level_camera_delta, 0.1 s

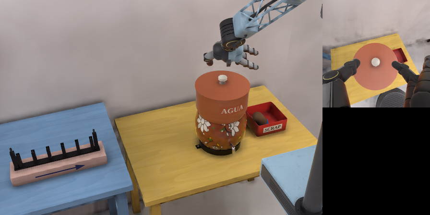R 221 831 1439, 2 77 64, 100 0 -3, 89, tips 0 -57 176, 30 125 157, 0 55 178, -30 122 159. Camera 1286, -3 59 81, 100 5 0

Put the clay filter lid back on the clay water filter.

done
